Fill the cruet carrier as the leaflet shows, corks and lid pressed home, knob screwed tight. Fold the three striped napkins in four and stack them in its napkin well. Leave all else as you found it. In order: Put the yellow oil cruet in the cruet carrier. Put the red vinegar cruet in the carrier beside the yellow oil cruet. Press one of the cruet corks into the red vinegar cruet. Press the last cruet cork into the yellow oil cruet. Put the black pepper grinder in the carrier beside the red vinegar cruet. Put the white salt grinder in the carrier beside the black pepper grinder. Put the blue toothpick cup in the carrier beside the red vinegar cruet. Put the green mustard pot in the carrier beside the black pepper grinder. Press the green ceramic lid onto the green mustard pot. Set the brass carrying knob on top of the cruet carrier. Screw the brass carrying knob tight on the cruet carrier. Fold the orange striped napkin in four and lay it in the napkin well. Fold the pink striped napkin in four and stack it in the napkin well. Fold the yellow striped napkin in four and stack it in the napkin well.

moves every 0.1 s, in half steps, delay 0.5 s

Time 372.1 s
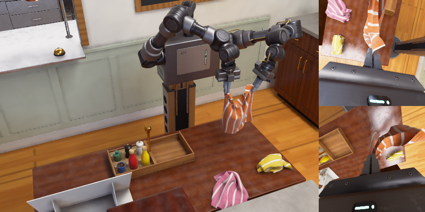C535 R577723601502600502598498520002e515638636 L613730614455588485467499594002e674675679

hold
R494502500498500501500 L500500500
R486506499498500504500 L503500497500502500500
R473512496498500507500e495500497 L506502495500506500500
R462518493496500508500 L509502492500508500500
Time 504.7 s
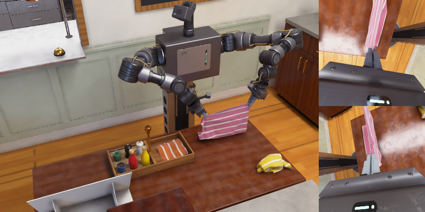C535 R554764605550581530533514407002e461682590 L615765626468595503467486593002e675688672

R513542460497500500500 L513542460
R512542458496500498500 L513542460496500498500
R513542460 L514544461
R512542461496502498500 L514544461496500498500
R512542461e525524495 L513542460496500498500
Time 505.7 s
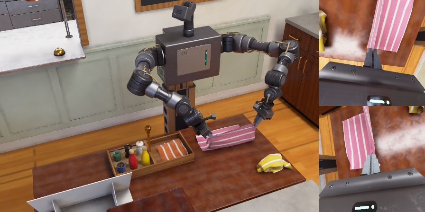C535 R560785586551582526533509406002e471696586 L621786607469595498467491594002e669700661

R512542461496500501500 L513542460
R512542461496500498500e521544497 L514540461497500497500
R513540460496500498500e523548499 L513542463497500497500
R511538464 L511538464
R511532467 L510532468
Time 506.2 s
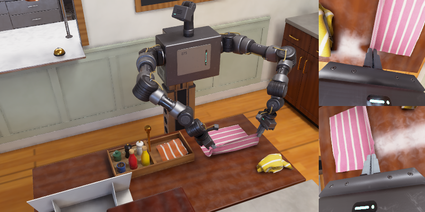C535 R563795576552582524534507406002e477704585 L624796597470595496467493594002e663706655

R509528474 L509526477500500500500
R506518476500500500500 L507520481
R504512483 L504514486
R502506487501500502500 L504508489500500500500
hold
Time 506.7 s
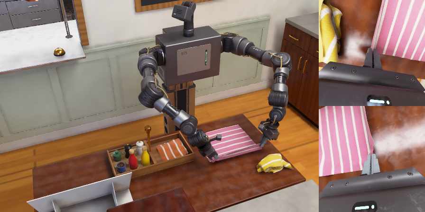C535 R566805567553582523534505406002e484714585 L627806588471596495467495594002e656712648

R500502500
hold
hold
hold
hold
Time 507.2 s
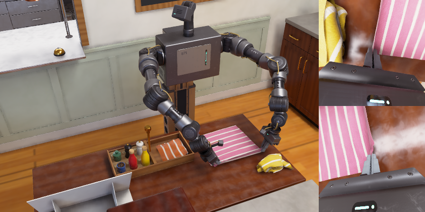C535 R567808563552582523534505406002e488717585 L628809585471596495467495594002e652715646

hold
R500500500500500500528 L501500502500500500528
hold
L500500500
R500500500
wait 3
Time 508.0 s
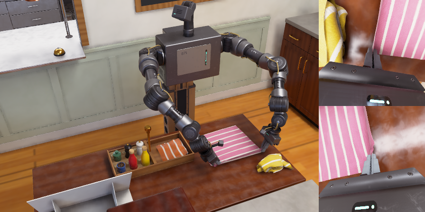C535 R567808563552582523534505406002e488717586 L628809585471595495467495594012e652715646

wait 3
R500500497 L502500496
R502500490499500498500 L504500492
R503502482496500498500 L507502484497500500500
R505502475496500498500 L508502475496500498500
R507502471494500500500 L509500471495500497500
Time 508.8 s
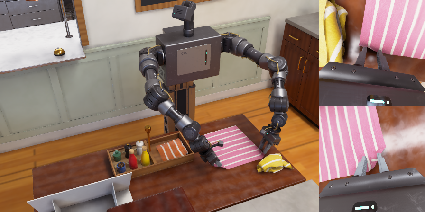C535 R567808563552582523534505406030e488717585 L628809585471595495467495594030e652715646

R507496471494500500500 L509494471495500497500
R506486476493500504500 L509484479496500495500
R504474483494500508500 L505472485498500494500
R501462492493500511500 L502460493500500494500
R499456498493500514500 L500454500502500493500
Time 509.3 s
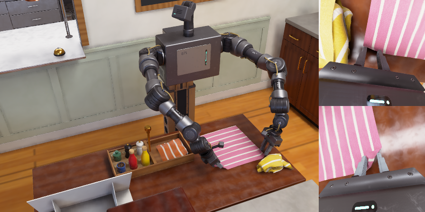C535 R568808559553582521534503406030e491718586 L630809580472596493467497594030e649716643

R495454510493502516500 L498452510502500493500
R491456521494500518500e503448500 L493454519504500492500
R485456531493500519500e497448503 L490456535504500489500
R482456541493500522500 L484456543505500488500
R479458547493500522500 L482458550505500488500
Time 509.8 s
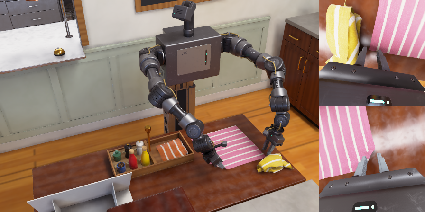C535 R568802555548586517534500406030e494712586 L631802577476597492467500594030e647712642

R477460551493500522500 L480460551505500488500
R477464551493500522500 L482464552504500489500e514456517
R477470553493500522500 L480470554504500489500e516462518
R477480556494500521500 L480480559505500490500
R475486560493500519500 L478486561505500493500
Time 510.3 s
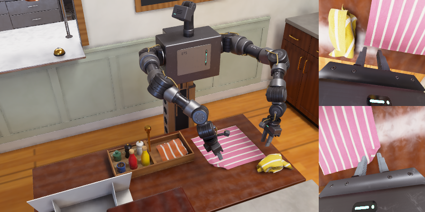C535 R565792563533594512533500406030e494698587 L628792585484599494466500594030e652702646

R474490562493498519500 L477492562505500493500
R474492562493498519500 L478492561504500492500
R475492560494500518500 L477492559504500492500
R477494556494500518500 L478492558504502492500
R481494542496500514500 L484494545
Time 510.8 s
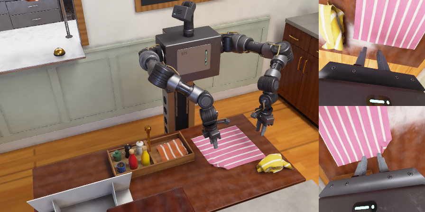C535 R560785576516599506533500406030e496687590 L624786598493600497466500594030e656694650

R488496529498500510500 L489496530503500497500
R493498514 L495500515
R500500506500500503500 L497500505502500499500
hold
R500500500
